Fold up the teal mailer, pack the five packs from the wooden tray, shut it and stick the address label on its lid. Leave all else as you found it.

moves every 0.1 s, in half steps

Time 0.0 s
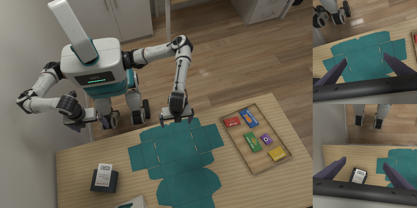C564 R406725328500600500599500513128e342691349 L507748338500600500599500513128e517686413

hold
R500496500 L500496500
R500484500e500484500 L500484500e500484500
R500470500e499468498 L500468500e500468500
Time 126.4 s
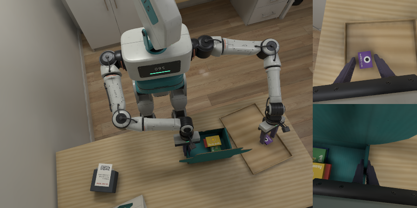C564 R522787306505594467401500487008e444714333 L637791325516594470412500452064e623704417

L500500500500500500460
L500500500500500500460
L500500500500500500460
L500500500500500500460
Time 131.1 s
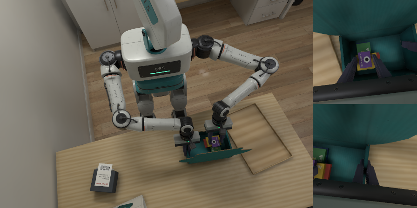C564 R522787306505594467401500487008e444714333 L561778320504594466401500487053e616704390

R495502498 L502422499500504500500
R490498497 L502416499500512500500
R482490496 L500436500498526501500
R478484493 L498458501497536503500
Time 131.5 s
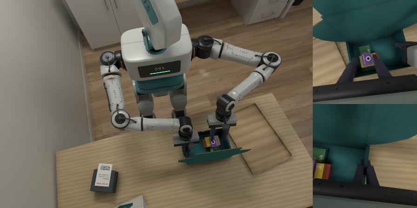C564 R520787305504594466401500487008e442714332 L562763320500594465400499498053e618700394

R481480494 L500466500497536503500
R481482494 L500468500497536503500
R478482493 L499468498497538503500
R474486493 L501470496497538503500
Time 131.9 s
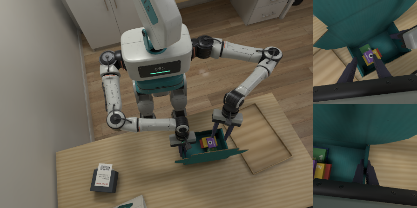C564 R515783304504594466401499487008e438711331 L561755320488593464403497526053e620699400

R469490492 L499476492496536501500
R462494490 L498480488496536501500e499490504
R459496487 L498482484497536503500
R457498488 L498482484497536503500
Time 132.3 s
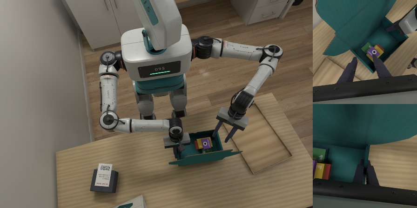C564 R507782302504594466401499487008e430711330 L561751318476591467414496551053e621697401

R457500488 L496484484497538503500
R457500488 L498484484495538504500
R457500488 L498482484494536502500
R457500488 L498482484496536501500
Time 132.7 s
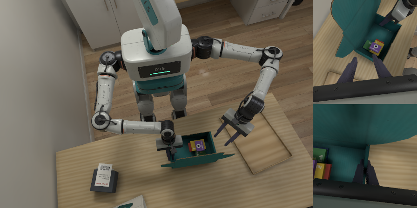C564 R498782299504594466401499487008e421711330 L561747314466590472432497573053e620697399

R455500489 L498482482497538503500
R455500489 L496484478497538503500
R455500487 L491486469496536501500
R450500486 L483488455496536501500
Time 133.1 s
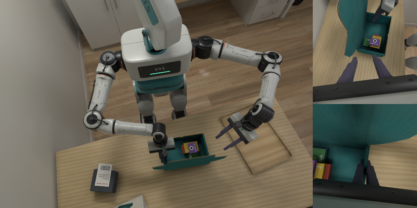C564 R488782296504594466401499487008e411710331 L560743309457588481455497589053e617697390

R443502485 L477490438496536501500
R443502485e450492514 L469492428495536504500
R443504485 L464498424494534507500
R457506488 L456516439495526510500
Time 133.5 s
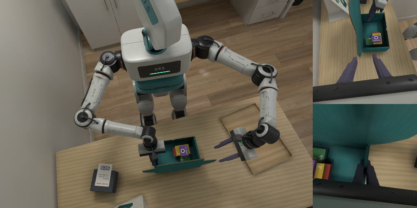C564 R475782293504594466401499487008e400709334 L554741294450586491481499598053e605697372

R479512495 L447542466495512517500
R495512498 L443558485494502524500
R502512499 L443564491494498525500
R503512501 L442562492495498527500
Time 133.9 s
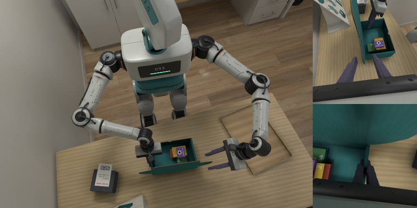C564 R473785292504594466401499487008e399710335 L542753289437577492487499599053e600706368

R501512502 L437554491495500527500
R500510500501500496500 L440548492496500529500
R500508500 L438544493496500529500
R500506500500500500500 L453534494497498522500
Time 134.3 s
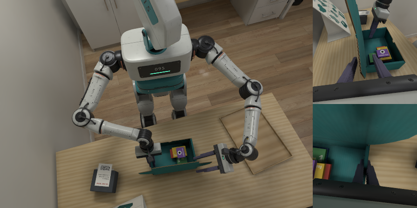C564 R473787292505594467401501487008e398712335 L528763287422561490488500599053e597718367

L478516497498498511500
L497502499
hold
hold
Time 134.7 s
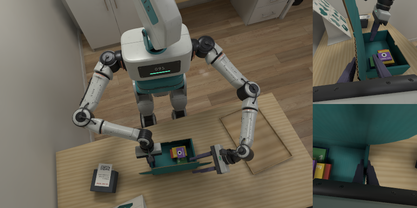C564 R473787292505594467401500487008e398712335 L525765287419557489487500599053e596721367

R500506500498500501517 L500500500500500500460
L500500500500500500460
L502502499500500500460
hold
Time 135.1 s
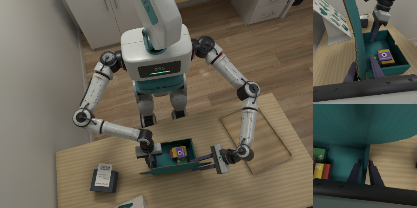C564 R473788292505594466401500487025e399712335 L525766287419557489487500599021e596721368

L500500500500500500468
hold
hold
hold
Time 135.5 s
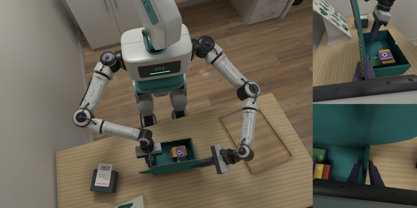C564 R473788292505594466401500487025e398712335 L525765287419557489487500599002e596721367

hold
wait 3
R500476500
R500432500
R498402501500496500500
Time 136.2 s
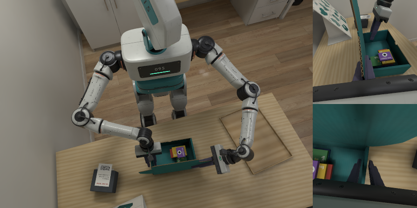C564 R473781292505594466401500487025e398709335 L525765287419557489487500599002e596721368

R496398499499490503500
R490414497498482505500e482450504
R486438497498472505500
R483454495496466506500
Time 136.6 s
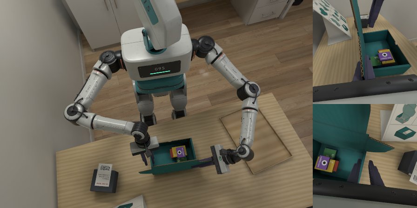C564 R471763291507593465404497474025e394699336 L525765287419557489487500599002e596721368

R483460494496464506500
R483462494496464506500
R483462495496464506500
R485462495495464504500
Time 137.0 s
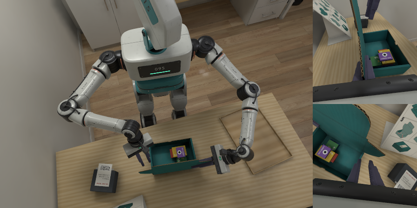C564 R467754290513592464415492448025e388696340 L525765287419557489487500599002e596721368

R483462495495464504500
R483460495494464507500
R483460495494464507500
R485462493495464504500
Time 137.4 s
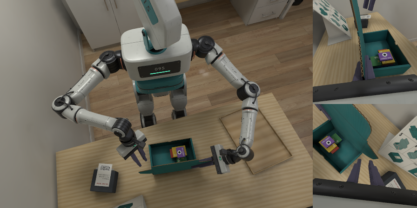C564 R464746289518592464430487430025e382693343 L525765287419557489487500599002e596721368

R488462490496464501500
R495464487499464498500
R506468481502464493500
R513472476504466488500
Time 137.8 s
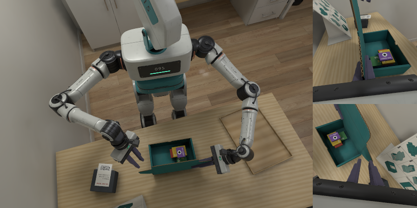C564 R463737286530591470454486412025e380693345 L525765287419557489487500599002e596721368

R516474473503466486500
R518474472503466486500
R518476474505466485500
R518474474505468485500
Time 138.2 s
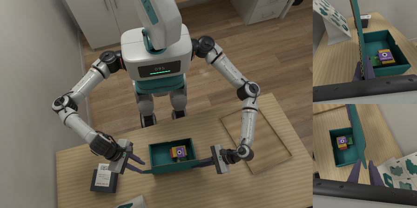C564 R466732281544588482474493404025e384694342 L525765287419557489487500599002e596721368

R516474475503468486500
R516476473503466486500
R518474472505466485500
R532478478503470486500
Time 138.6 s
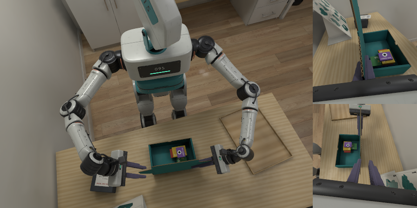C564 R470726275557582500502499400025e395694336 L525765287419557489487500599002e596721368

R559484487502478487500
R584494497502488489500
R598502505501496491500
R602506512500500494500
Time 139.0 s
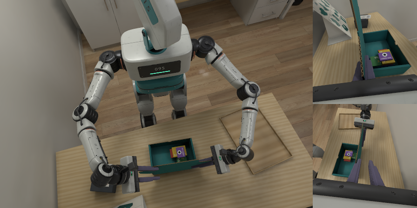C564 R487724274564576509513501401025e409694331 L525765287419557489487500599002e596721368

R604504515498502494500
R594500525492502495500
R578494544483500495500e481502505
R549496557475500496500 Le501494497
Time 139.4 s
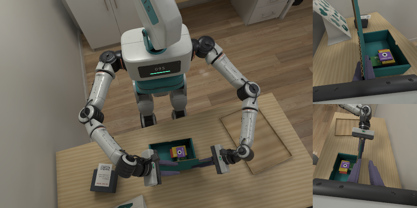C564 R507724280566575504513494401025e413695330 L525765287418557489487501599002e597721368

R520504565468500495500
R503522565466498493500
R497544563466498493500
R500564551466498495500
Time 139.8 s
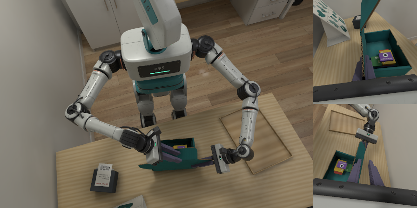C564 R508727292569570483511467406025e396698335 L525765288418557490489503599003e597721368

R500580534467498497500
R500580517467498497500
R499574503467498497500 L500500494506494500500
R499564485466498495500
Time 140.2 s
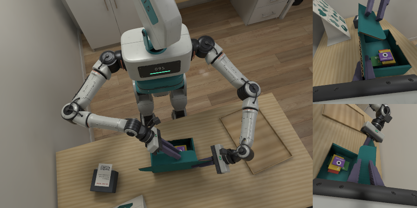C564 R508741296572560466510442419026e388706340 L525765287419557490488501599002e597721367

R501560474467500497500
R500556477477500500500
R498540484
R497518491499502503500
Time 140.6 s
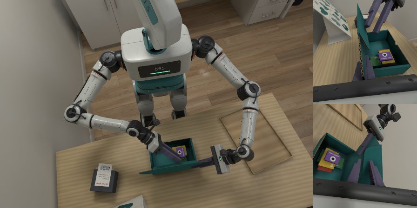C564 R509749292575550456509428432026e386715342 L525765287419557489486499599002e597720367

hold
hold
hold
R481490507517502505522
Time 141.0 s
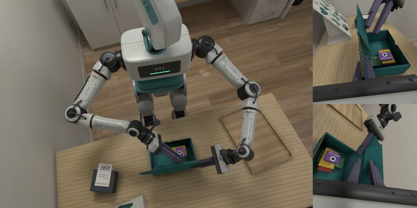C564 R509749292574550456509427432025e387715342 L525765287419557489486499599002e597720367

R464472518530502506500
R441458519532502505500
R421460518532502505500
R408464510528502507500
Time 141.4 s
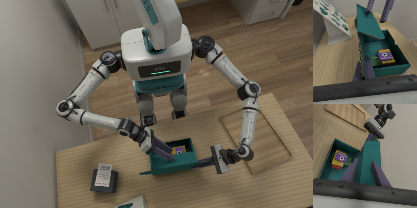C564 R498742297572562468510445417047e379705345 L525765287419557489486500599002e597720367

R401470504524502508500
R401476496523502511500
R399480492523502511500
R398482488521504511500
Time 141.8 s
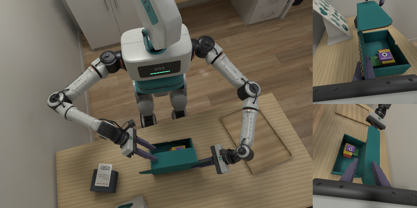C564 R477736297567571478512460409047e371701353 L525765287419557489487500599002e597720367

R400486483521504511500
R414496468524502514500
R428506450530502517500
R444516433532502518500
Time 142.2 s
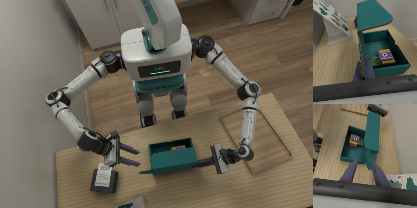C564 R461735292560579488513476404047e372699352 L525765287419557489487500599002e597720367

R459524430530502517500e575480436
R481538443523502517500
R503554461516502515500
R524568483507502514500
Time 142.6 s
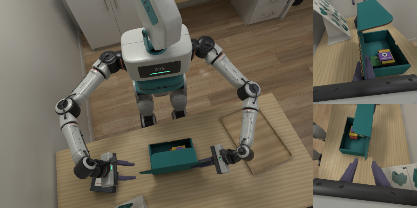C564 R455743278550587506514499401047e387697340 L525765287419557489487500599002e597721367

R540574500500502513500
R548578508497502510500
R546572509498500507500
R528544507499500504500
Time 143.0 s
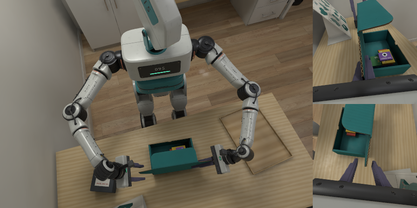C564 R464759279543590506513500401047e393702337 L525765287419557489487500599002e597721367

R509514501
hold
hold
R500500500498500501460 L500500500500500500520
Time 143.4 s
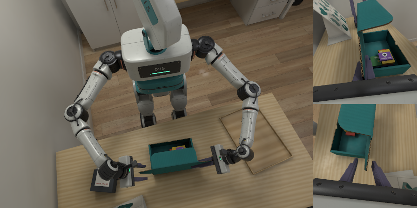C564 R466761279542590506513500401047e394703336 L525765287419557489487500599002e597721367

R500500500500500500460
R500498500500500500460
R500500500500500500460
R500500500500500500480
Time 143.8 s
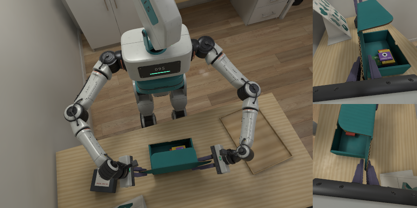C564 R466761279542591505513500401005e393702337 L525765287419557489487500599022e597721367

hold
hold
hold
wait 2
L503498501501500497500
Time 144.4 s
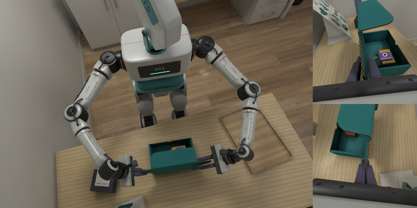C564 R466761279542590505513500401002e393702337 L525765287419557489487500599022e597721367

L514496503501500485500
L529492504502502471500
L536490504505502466500
L536490504505500466500
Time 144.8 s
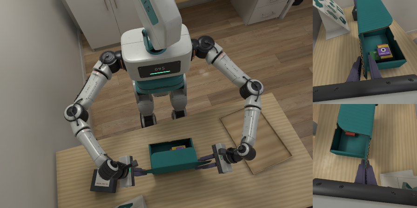C564 R466761279542590506513500401002e393702337 L530764288430570491487500599022e598714366

L536490504505500466500
L537490503504500464500
L536490504504500464500
L534490505505500468500
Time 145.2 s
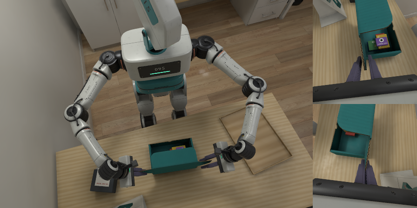C564 R466761279542590506513500401002e393702336 L538762289450586493487500599022e597705364

L522494503503500480500
hold
hold
L500500500500500500478
hold
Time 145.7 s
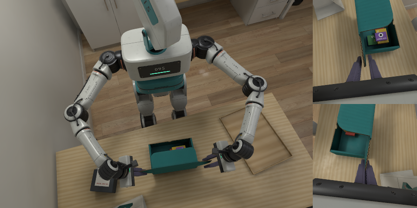C564 R466761279542590506513500401002e393702337 L541761289458591495487500599022e596702363

hold
hold
hold
hold
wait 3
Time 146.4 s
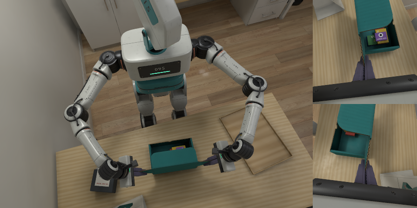C564 R466761279542590506513500401002e393702336 L541761289458591495487500599002e596702363

hold
R500500500500502500500 L500500500500498500500
R501500502500516500500 L499500503500484500500
R501500504500530500500 L499502503500470500500
R502500506500536500500 L497502503500464500500
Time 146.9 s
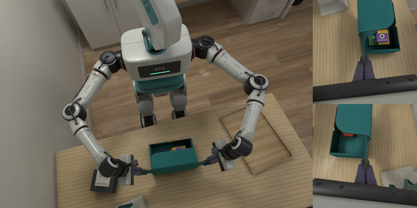C564 R466761279543590502505500400002e390702338 L541761289459591491479500598002e598702365

R503500503500536500500 L496502501500464500500
R505500502500536500500 L496502501500464500500
R504500501500536500500 L496502499500464500500
R506500500500536500500 L495502498500462500500
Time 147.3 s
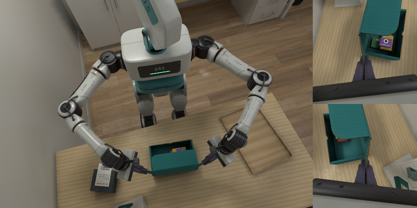C564 R466761280541590489475500403002e385701341 L540761290463591479451500587002e602701369

R506500498500536500500 L492502496500462500500
R508500497500536500500e496484501 L492502496500464500500e501484502
R508500497501536502500 L492502495500464500500
R510500498503536501500 L492502495500464500500
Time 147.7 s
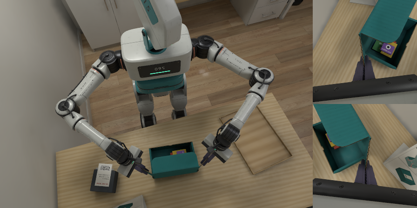C564 R468761280537590478449500414002e384698342 L539761289470590469429500570002e603698370

R509502497502536499500 L492502495502464499500
R511502496500536500500 L491502493500464500500
R511500496501536502500 L490502491500464500500
R513502495501536502500 L490502491500464500500
